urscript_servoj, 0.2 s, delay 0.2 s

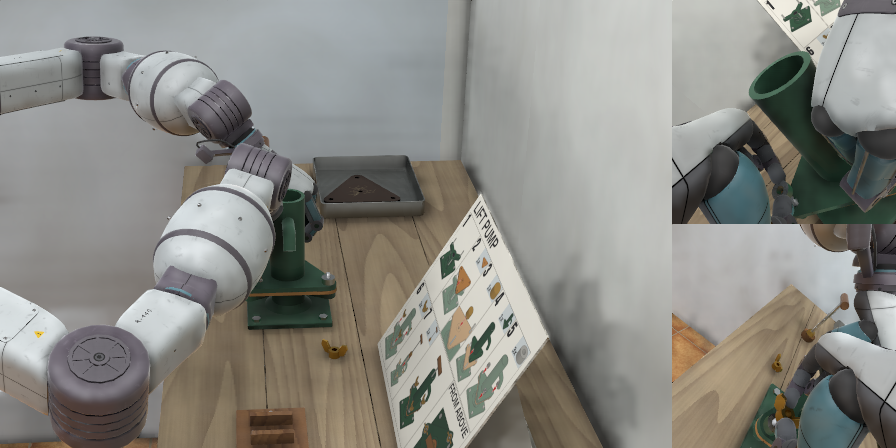R joints 107 33 -68 105 91 -67 -28, 685 62 92, 8 4 -100, -5 100 4, 4, tips 24 39 133, 27 72 136, 9 54 80. L joints 114 56 -78 117 57 -68 48, 749 172 91, 3 0 -100, -96 28 -3, 6, tips 24 -38 133, 27 -74 135, 9 -55 80. Torso joints 283. Base. Camera 671 -1567 944, 8 90 -43, 100 -9 1
servoj([1.8737, 0.5799, -1.1947, 1.8390, 1.5869, -1.1724, -0.4884]) # right
rq_move(247) # right
set_thumb([0.024, 0.039, 0.133]) # right
set_index([0.027, 0.072, 0.136]) # right
set_middle([0.009, 0.054, 0.080]) # right
servoj([1.9925, 0.9792, -1.3627, 2.0499, 0.9901, -1.1878, 0.8446]) # left
rq_move(241) # left
set_thumb([0.024, -0.038, 0.133]) # left
set_index([0.027, -0.074, 0.135]) # left
set_middle([0.009, -0.055, 0.080]) # left
set_torso([0.283])
set_base([0.000, 0.000, 0.0000])

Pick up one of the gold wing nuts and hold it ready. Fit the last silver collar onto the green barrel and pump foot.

rq_move(255) # right
set_thumb([0.024, 0.042, 0.132]) # right
set_index([0.028, 0.069, 0.134]) # right
servoj([1.9838, 0.9815, -1.3644, 2.0502, 0.9819, -1.1810, 0.8456]) # left
rq_move(255) # left
set_thumb([0.024, -0.041, 0.132]) # left
set_index([0.027, -0.071, 0.134]) # left
set_middle([0.009, -0.055, 0.079]) # left
